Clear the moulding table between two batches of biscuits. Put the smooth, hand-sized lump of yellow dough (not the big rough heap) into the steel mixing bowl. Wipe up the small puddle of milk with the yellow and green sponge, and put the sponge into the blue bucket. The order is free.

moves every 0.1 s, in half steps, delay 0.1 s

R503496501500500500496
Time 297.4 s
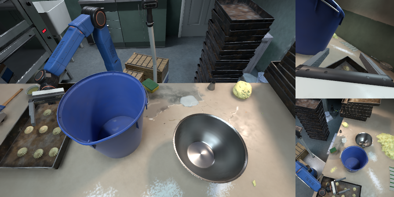C550 R389628327548508413418468452128

R513494510503500501500
R530492524505498502493
R556492543510498502500
R577498560514498502496
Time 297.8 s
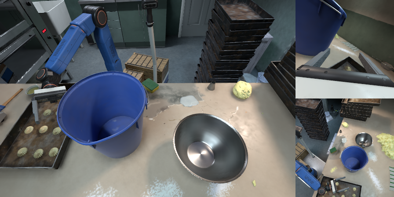C550 R394627331549511413419470450121

R591500571515496504500
R595506576517496503497
R595510576518496505500
R596510578518496505496
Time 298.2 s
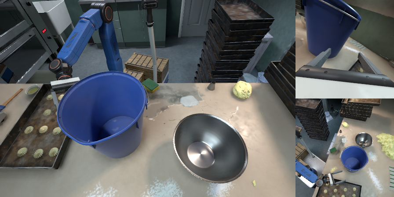C550 R411628344550520416420473446114

R596512578520494504500
R596512578519494503497
R596512578519494503500
R596512578518494505496
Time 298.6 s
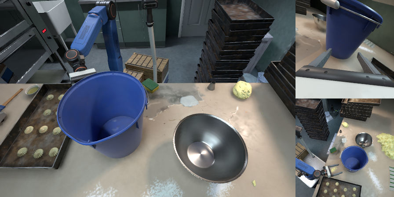C550 R430631359551532420422478441107

R596512578518494505500
R596514578518496505497
R596514578519496503500
R597512579519494503496
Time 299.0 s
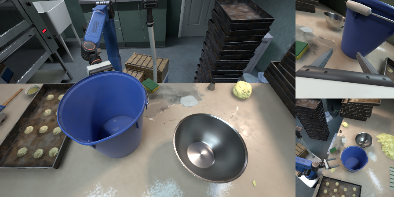C550 R449634375552543426424483437100

R596514578519494503500
R596514578520494504497
R596516578520494504500
R596516578520494504500
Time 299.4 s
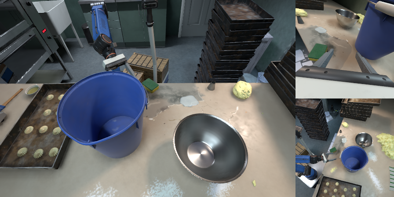C550 R468638390553553433426489433093

R592518573519494503500
R586518565519494503500
R570520550519494503500
R551522532519496503500
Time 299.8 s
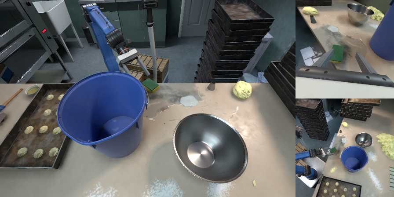C550 R486641404553561442428495430093

R531518515514496502500
R516510506
hold
hold
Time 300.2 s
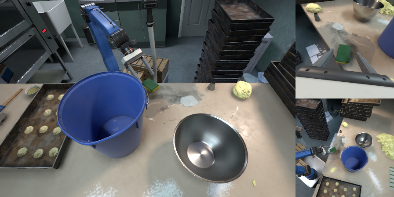C550 R491645407553566447430500429093

hold
hold
hold
R503494501
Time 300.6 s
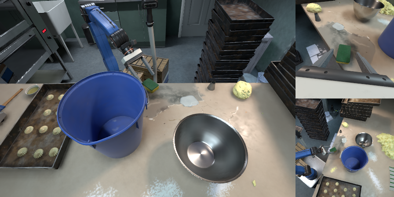C550 R491645407553566448430500429093

hold
R503496503
hold
hold
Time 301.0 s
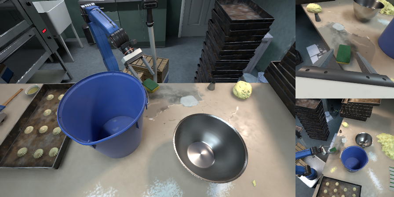C550 R491644407553566448430500429093

R508514494
R516530486
R521542479
R524542480500500500481
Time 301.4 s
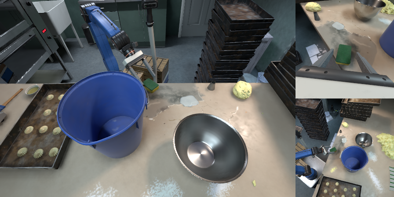C550 R493648405553566448430500429093

R520536482
R517528488
R508516494
hold
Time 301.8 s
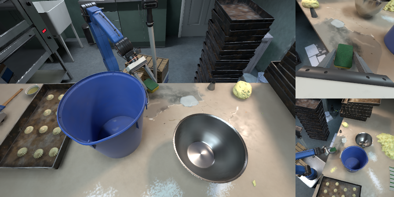C550 R496656402553566448430500429074

hold
R503496501500500500470
hold
hold
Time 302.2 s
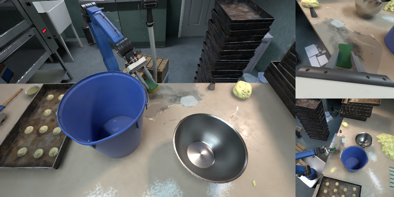C550 R497656402554566448430500429046

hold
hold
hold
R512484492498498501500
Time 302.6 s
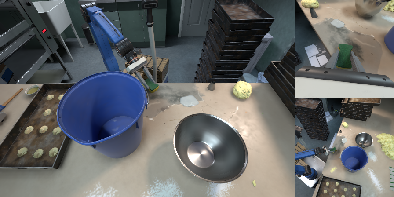C550 R497656402554566448430500429045

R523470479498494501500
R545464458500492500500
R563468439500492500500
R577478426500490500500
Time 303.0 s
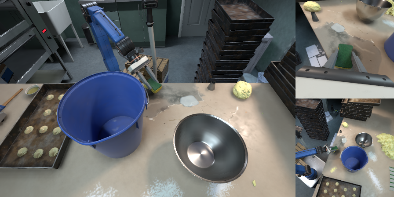C550 R503651396556566450433500426054

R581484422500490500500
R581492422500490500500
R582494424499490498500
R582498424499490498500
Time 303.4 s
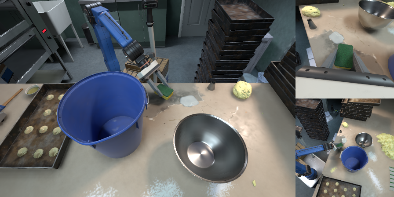C550 R518649380558567454438500421062

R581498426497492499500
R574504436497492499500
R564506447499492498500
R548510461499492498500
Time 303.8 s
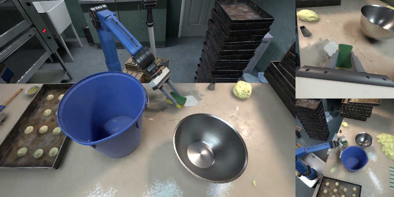C550 R534650365561567458443500418046

R533510476499494498500
R516506491
hold
hold
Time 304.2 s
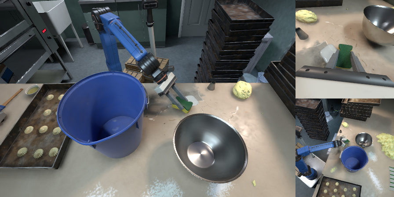C550 R540652360563567460446500416045

hold
hold
hold
R497494503
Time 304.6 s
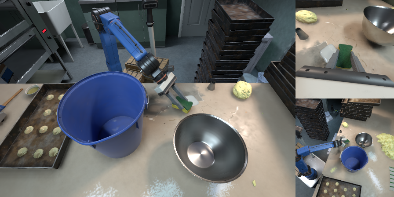C550 R540652361563566460446500416045

hold
hold
hold
R503512507
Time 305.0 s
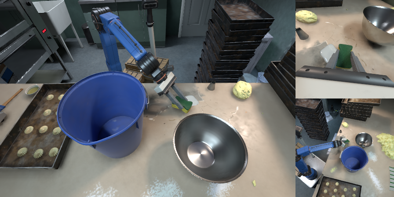C550 R540652361563566460446500416045

R508526514
R518524529
R526508543
R531500554
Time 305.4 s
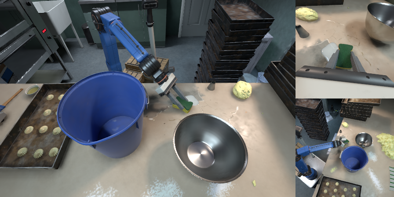C550 R542656364563566459446500416045

R533500555
R533498555
R533498555
R536498556
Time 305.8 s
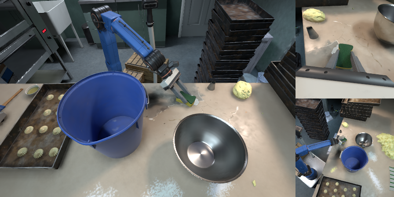C550 R549656375563566459446500416045

R536500552
R542498534
R545498513
R544500487
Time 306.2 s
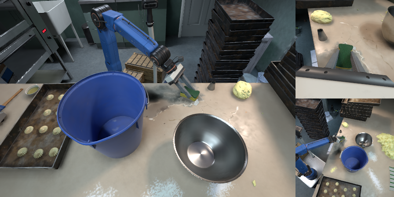C550 R556656383563566459446499416045

R534498469
R510498454
R485498447
R469498446
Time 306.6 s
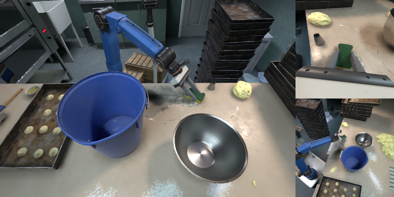C550 R560656375563567460446500416045

R467498445
R465496446
R464496444
R464496444
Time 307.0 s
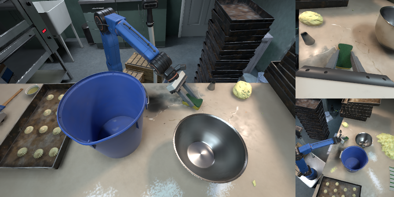C550 R555656366563566460446500416045

R465498446
R468498453
R473498459
R485496476498500501500
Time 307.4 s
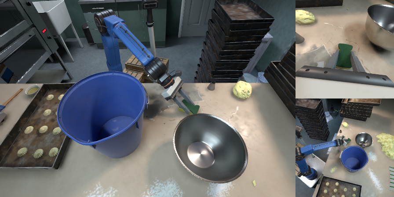C550 R548656356563566460446500416045

hold
R498496501
hold
R498494501
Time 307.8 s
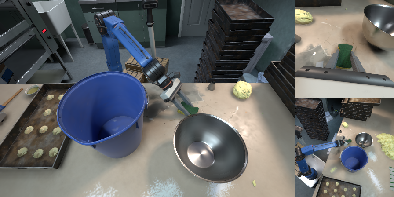C550 R547656353563566460446500416045

R498478501497498503500
R496454502496496506500
R487424501493494510500
R479402498492494512500
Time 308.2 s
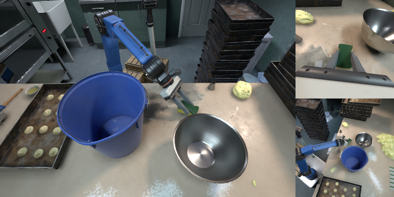C550 R546651353562567460448497415045

R470390496491492515500
R463388495489492516500
R456390494489492516500
R450392492491492515500
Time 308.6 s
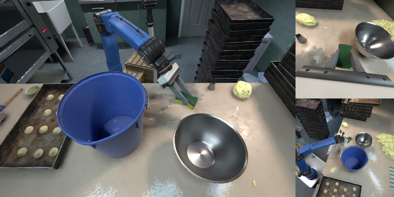C550 R540630352557571459454486412045

R449394488491492515500
R447394489490492513500
R444396488490492513500
R439398486492492512500
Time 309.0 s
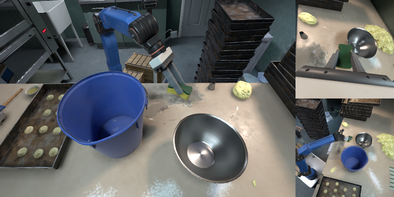C550 R529608349552574458461477411045

R436402485492492512500
R430406481490490513500
R427412478490490513500
R421416476492490512500
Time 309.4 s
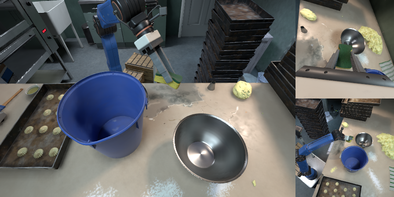C550 R515589345548576457469468410045

R417422476492490512500
R411430472493490514500
R405442468491490515500
R399460464492488517500
